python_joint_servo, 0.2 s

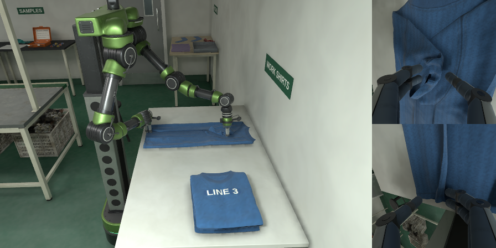R joints -60 -40 122 64 -31 109, 143 58 42, 0 50 -87, 0 -87 -50, 44, tips 0 -32 145, 12 30 147, -12 30 147. L joints -29 42 43 10 -77 115, 640 -38 50, 7 46 -88, -1 -89 -46, 44, tips 0 31 145, 12 -31 147, -12 -30 146. Torso joints 655. Base. Camera 373 -1507 927, 1 87 -49, 100 -2 -3
right.servo_j([-1.054, -0.692, 2.126, 1.111, -0.542, 1.901])
right.gripper.move(0.044)
right.move_thumb(0.000, -0.032, 0.145)
right.move_index(0.012, 0.030, 0.147)
right.move_middle(-0.012, 0.030, 0.147)
left.servo_j([-0.503, 0.740, 0.749, 0.168, -1.338, 2.001])
left.gripper.move(0.044)
left.move_thumb(0.000, 0.031, 0.145)
left.move_index(0.012, -0.031, 0.147)
left.move_middle(-0.012, -0.030, 0.146)
torso.move(0.655)
base.move(0.000, 0.000, 0.000)

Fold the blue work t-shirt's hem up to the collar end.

right.servo_j([-1.034, -0.702, 2.135, 1.122, -0.559, 1.884])
right.move_thumb(0.000, -0.032, 0.146)
right.move_middle(-0.012, 0.030, 0.146)
left.servo_j([-0.509, 0.746, 0.745, 0.167, -1.338, 2.009])
left.gripper.move(0.045)
left.move_thumb(0.000, 0.032, 0.145)
left.move_index(0.012, -0.031, 0.146)
left.move_middle(-0.012, -0.031, 0.146)
